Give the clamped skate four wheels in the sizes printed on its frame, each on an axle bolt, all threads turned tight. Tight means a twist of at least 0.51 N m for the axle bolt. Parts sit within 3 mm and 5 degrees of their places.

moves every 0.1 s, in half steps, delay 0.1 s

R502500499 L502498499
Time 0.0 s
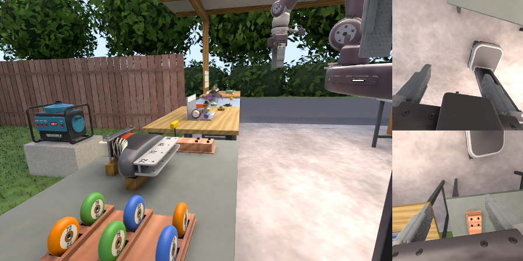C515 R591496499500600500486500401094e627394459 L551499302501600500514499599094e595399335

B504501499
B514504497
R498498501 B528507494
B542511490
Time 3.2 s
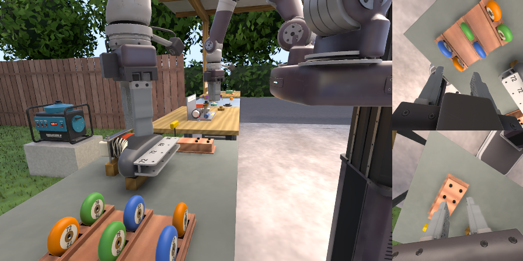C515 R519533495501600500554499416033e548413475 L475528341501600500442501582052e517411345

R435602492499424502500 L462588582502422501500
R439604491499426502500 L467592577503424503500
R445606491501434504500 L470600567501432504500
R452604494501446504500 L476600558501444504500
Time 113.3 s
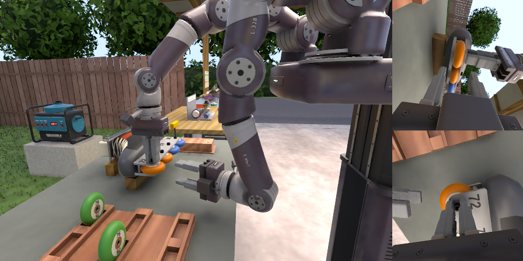C515 R467564397499600500407500537011e517460417 L488569389415501552499400499042e524501360

R502498501500580500500
R502498501500546500500
R502498501500516500515
hold
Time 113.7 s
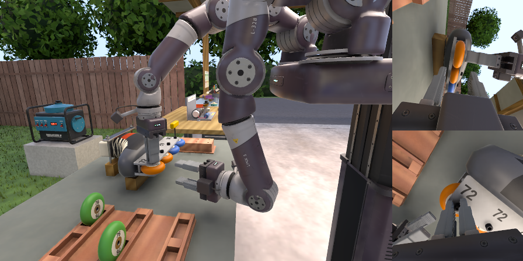C515 R467564397500600500442500582011e517460417 L488569389415501552499400499042e524501360

hold
hold
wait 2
R508470514500496500500
R514442533500492500500
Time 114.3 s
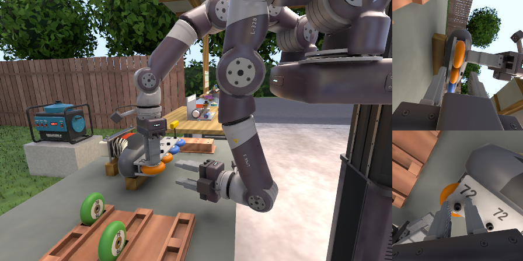C515 R467564397500600500443500582026e517460417 L488569389415501552499400499042e524501360

R517430564498474501500
R520438592500454500500 L502498501498500501500
R519448611500430500500
R517458618500414500540
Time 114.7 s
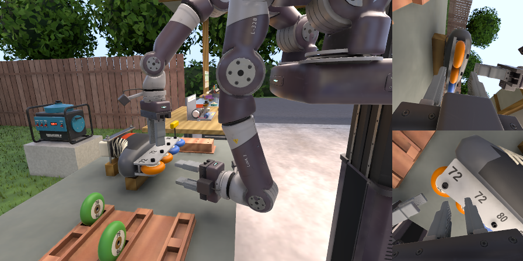C515 R470552408499600499430500571026e519446424 L488569389415501553499400500042e523501360

R516468621500406500540 L502498501
R516474623502404499540
R515478625502402499534
R515484625502402499500
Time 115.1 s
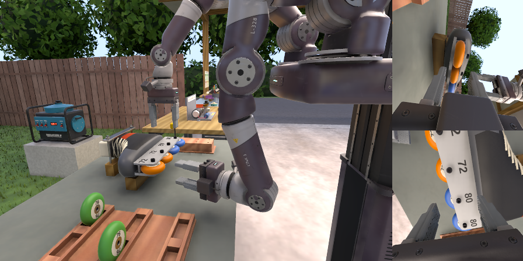C515 R473545433499600499401499515069e521436438 L488569389415501553499400500042e523501360

R513488626502402499500
R510490624502404499500
R508494625502404499500
R508500625501404502500
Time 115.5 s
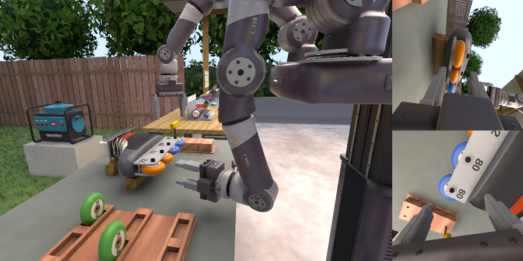C515 R475542459499600499415499448094e523434453 L488569389415501553499400500042e523501360

R508504625501408502500
R506510624502418501500
R501518621502438501500
R496526612502460499500
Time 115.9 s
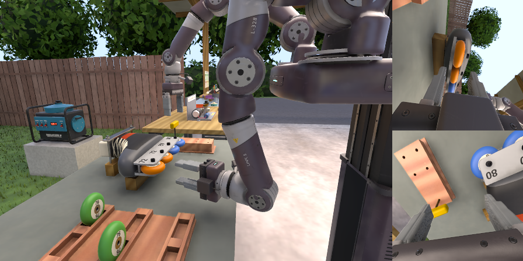C515 R476543484499600498463498407094e524437468 L488569389415501553499400500042e523501360

R492532586502480499500
R491534555
R495522525
R498508507
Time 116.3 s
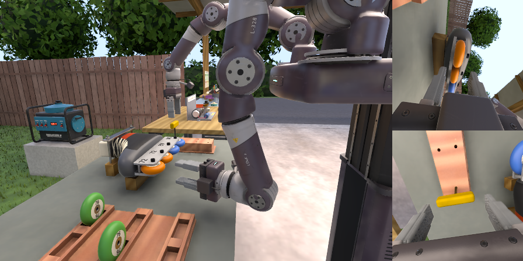C515 R474550502500600498481498402094e522448479 L488569389415501553499400500042e523501360

hold
hold
hold
R502498499
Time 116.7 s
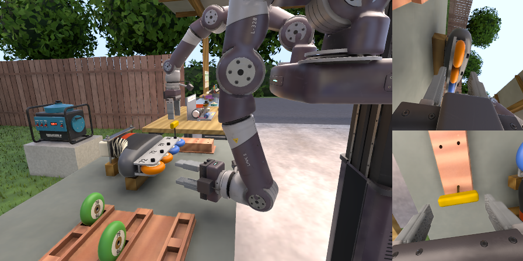C515 R473551503500600499481499402094e522449479 L488569389415501553499400500042e524501360

hold
R501496498
hold
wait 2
R501516498498500499500
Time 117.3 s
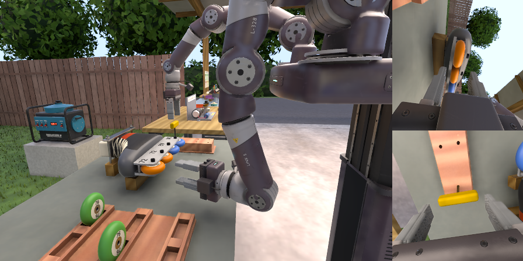C515 R473551503500600499481499402094e522449479 L488569389415501552499400500042e524501360

R501532498497500497500
R501540498
R501538498499500498500
R501532498
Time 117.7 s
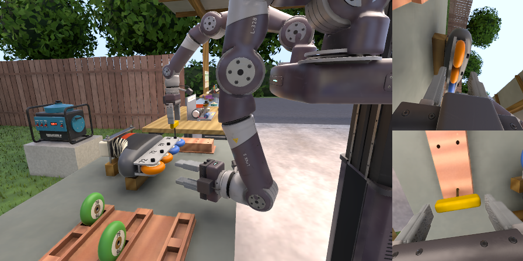C515 R473557503502600498481498402094e521454480 L488569389415501552499400500042e523501360

R502524499
R502514499
R502504499501500502460
R502498499500500500460
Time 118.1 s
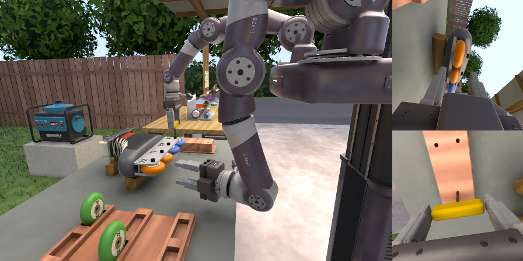C515 R473562503502600497481498402094e520459480 L488569389415501552499400500042e524501360

R502496499500500500460
R501498498500500500490
R501494498500500500490
R502472499500500500490
R501446502
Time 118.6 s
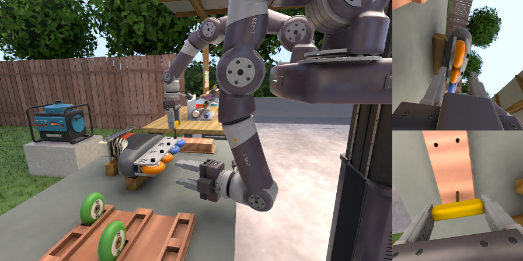C515 R473562503502600497481498402084e520459480 L488569389415501552499400500042e524501360

R502428499
R503422497
R512408484
R526400463500498500500
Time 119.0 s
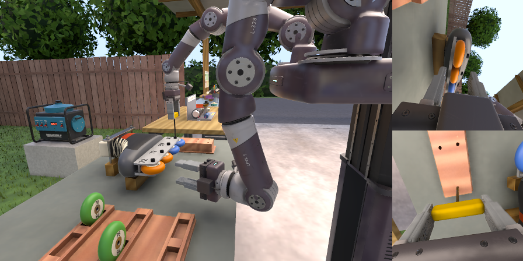C515 R473549503502600498481498402084e522449479 L488569389415501552499400500042e524501360

R539410430500494500500
R547434400500492500500
R545460380499490498500
R536478370499488498500
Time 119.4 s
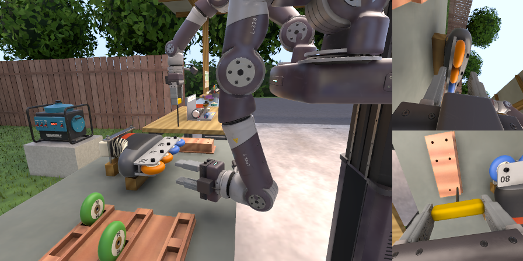C515 R480532490501600499484499401084e529429470 L488569389415501552499400500042e524501360

R522490366500488500500
R513496364498490501500 L500498500
R503500363498490501500
R494502364498490501500
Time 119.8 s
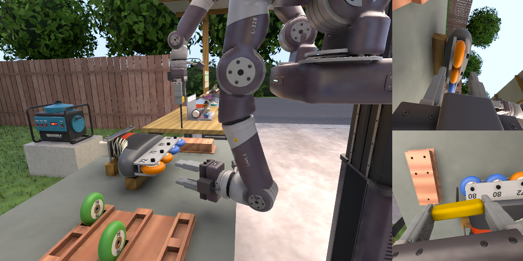C515 R484529463500600499492500400084e532421455 L488569389415501552499400500042e523501360

R484504365498488501500
R478504365498488501500
R470504367501488502500
R463504369501490502500
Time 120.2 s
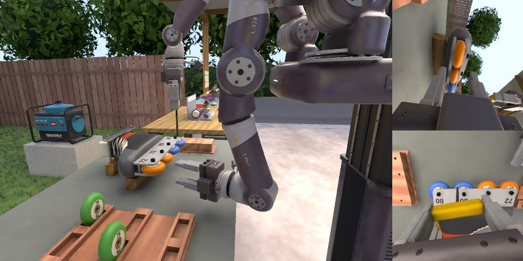C515 R482530436501600500500500400084e530423440 L488569389415501552499400500042e523501360

R456506373499492502500
R449506380499494502500
R452506402
R463506432498496501500
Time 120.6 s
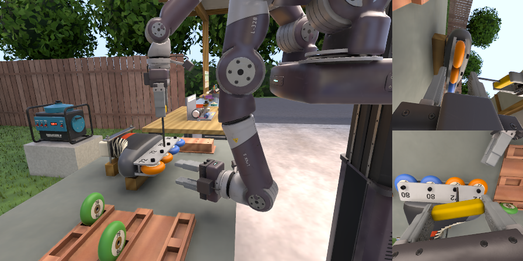C515 R472531409500600501506501400084e525431426 L488569389415501552499400500042e523501360

R479504465
hold
R502498499
hold
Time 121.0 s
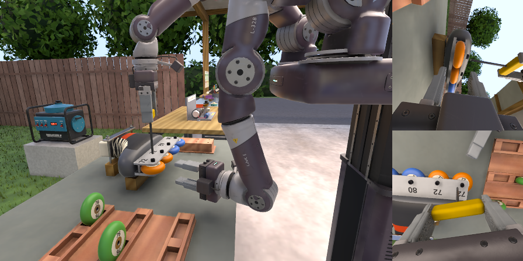C515 R467532400500600500507500400084e522437421 L487569389415501552499400500042e523501360

hold
hold
R502498493
R504498486
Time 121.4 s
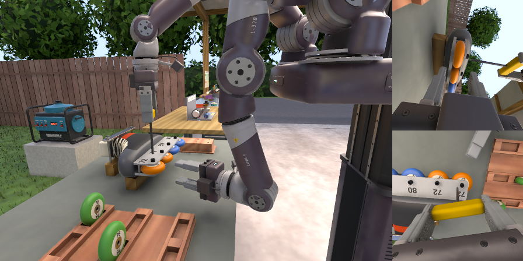C515 R467532400500600500507500400084e523437421 L488569389415501552499400500042e523501360

R504502484498500499500
R504506486
R504510493
R503510497
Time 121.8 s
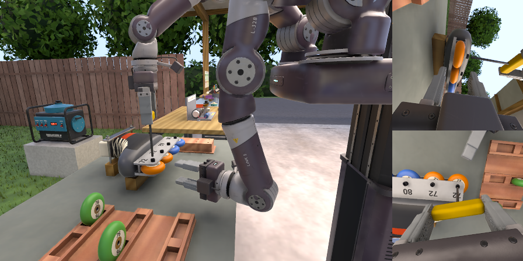C515 R467533397500600499507499400084e522439419 L488569389415501552499400500042e523501360

R502512501
R502512501500502500500
R503508503500514500500
R503510503500526500500
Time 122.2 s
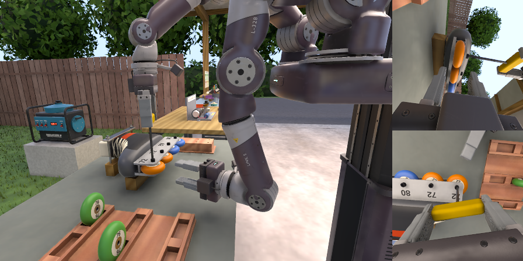C515 R467535396500600499506499400084e522440419 L488569389415501552499400500042e523501360

R503510503500534500500
R502510501500538500500
R502510501500540500500
R502510501500542500500
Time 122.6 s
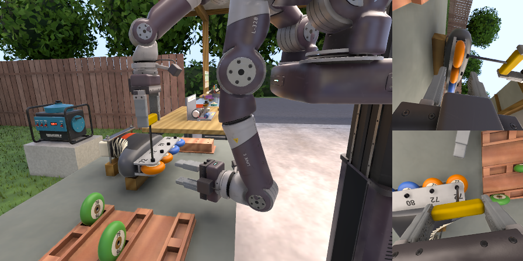C515 R467535396500600499481499402084e522440419 L488569389415501553499400500042e523501360

R503510503500554500500
R503510503500568500500
R503510503500576500500
R502510501500578500500
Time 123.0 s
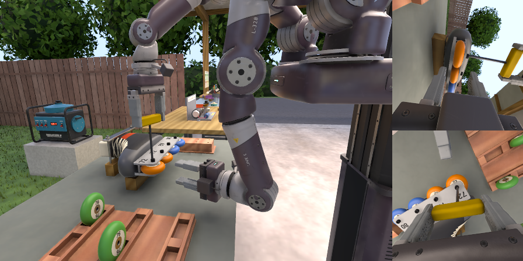C515 R467535396500600499443499418084e522440419 L488569389415501552499400500042e523501360

R502510501500578500500
R504510501500578500500
R505510503500578500500
R503510503500574500500
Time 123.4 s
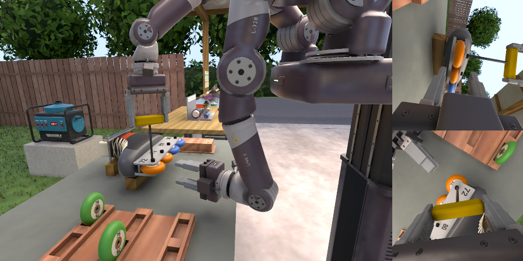C515 R467535396499600499408499461084e522440419 L488569389415501552499400500042e523501360

R503510503500562500500
R503510503500548500500
R503510503500534500500
R505510503500524500500
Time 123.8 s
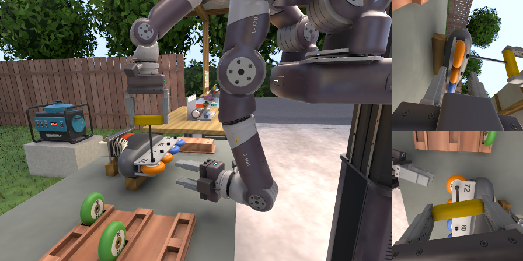C515 R467535396499600499400499500084e522440419 L488569389415501552499400500042e523501360

hold
hold
hold
R503498503502486499500
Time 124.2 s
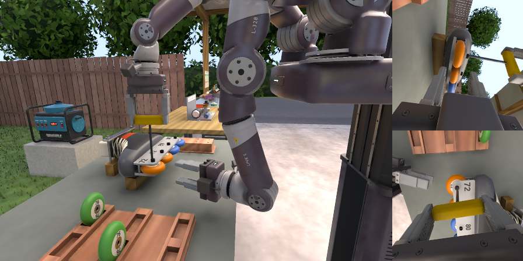C515 R467535396498600499400498508084e522439419 L488569389415501552499400500042e523501360

R503488503502464499500
R504482505500428500500
R504484507500400500500
R505490509500384500500
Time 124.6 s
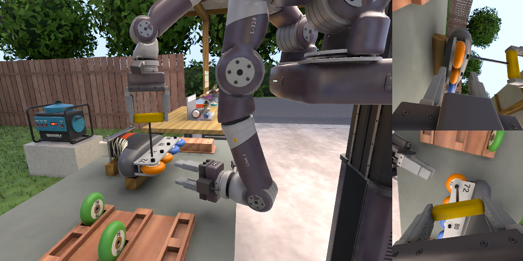C515 R467533397499600499404498472083e523438419 L487569389415501552499400500042e523501360

R503494510502380499500
R501496510502380499500
R501498510500384500500
R501498510499398498500
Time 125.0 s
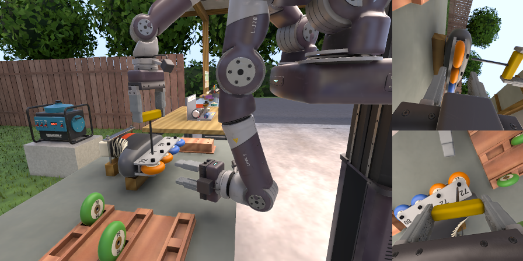C515 R467532399500600499459499409083e523437420 L488569389415501552499400500042e523501360

R503498511499418498500
R502498508500452500500
R504498505500482500500
hold
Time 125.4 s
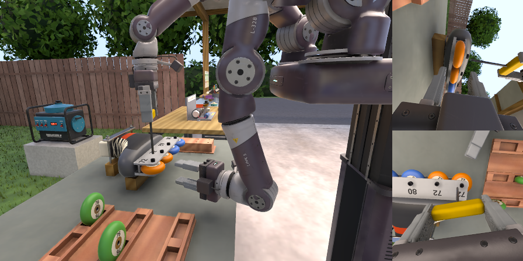C515 R467532400501600499506499400084e522437421 L488569389415501552499400500042e523501360

R502498501
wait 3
R503500503
hold
hold
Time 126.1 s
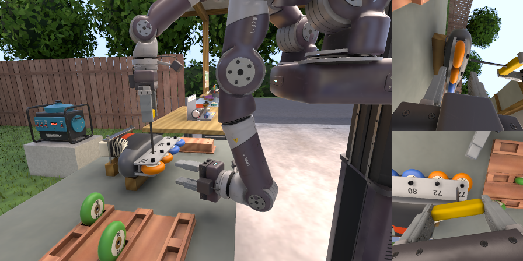C515 R467532400501600499507499400084e522438421 L488569389415501552499400500042e523501360

hold
R504498493501498502500
R506498486
R505500482
R504504484498500501500
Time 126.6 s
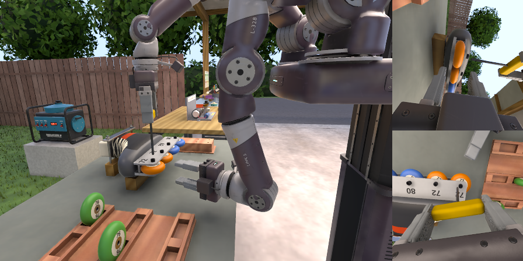C515 R467532398500600500508500400084e522438420 L488569389415501552499400500042e523501360

R503510491
R504512499
R502512501
R501510502500502500500
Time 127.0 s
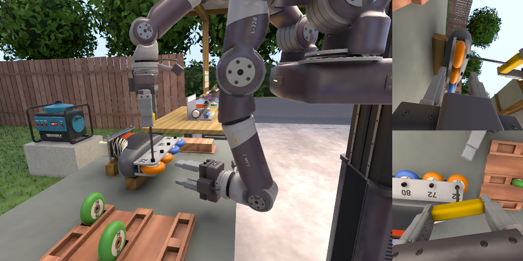C515 R468535397500600499508499400084e522439419 L488569389415501552499400500042e523501360

R502506501500512500500
R502502501500526500500
R502500501500534500500
R502500501498538501500
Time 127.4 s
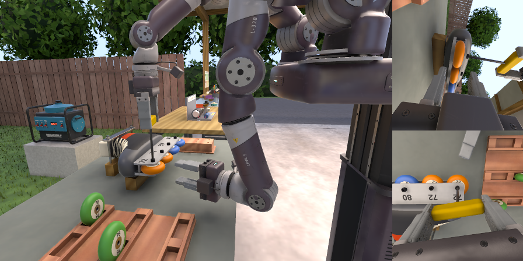C515 R467536397500600499495499400084e522440419 L488569389415501552499400500042e523501360

R502500501498538501500
R502500501500538500500
R502500501500532500500
R502500501500526500500
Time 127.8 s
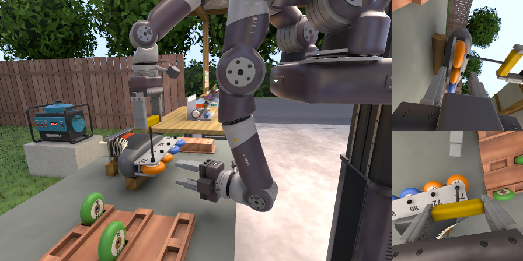C515 R467536397500600499469499405084e522440419 L488569389415501552499400500042e523501360

R502500501498528501500
R502500501498534501500
R502500501500534500500
R502500501500526500500
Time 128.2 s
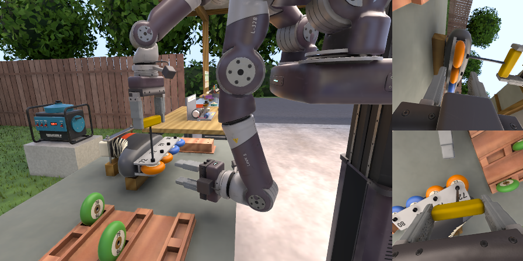C515 R467536397500600499451499413084e522440419 L488569389415501552499400500042e523501360

hold
hold
R502500501498510501500
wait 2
R502500501500496500500
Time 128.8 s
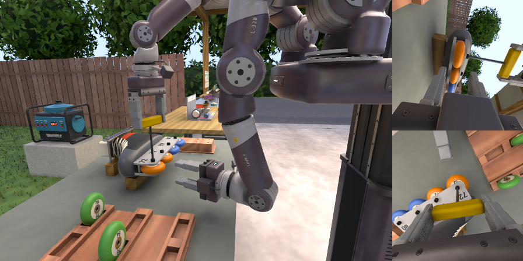C515 R467536397500600499447499415084e522440419 L488569389415501552499400500042e523501360

R502498501500484500500
R503486503498486501500
R505474511498488501500
R512470540500472500500
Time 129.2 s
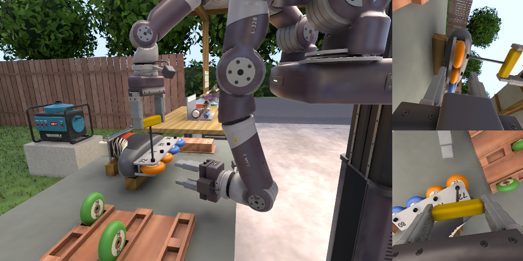C515 R467535397500600498454499411084e522440419 L488569389415501553499400500042e523501360

R518478568502450501500
R519490571500450500500
R516502560500462500500
R508504535502480499500
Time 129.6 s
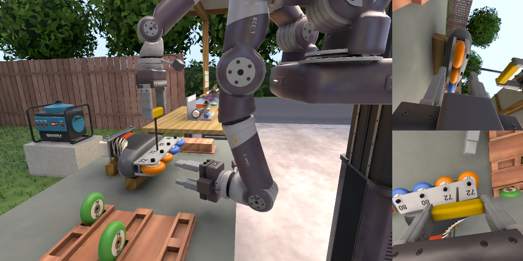C515 R470531407500600498479498402083e524433425 L488569389415501553499400500042e523501360

hold
hold
hold
R505498509
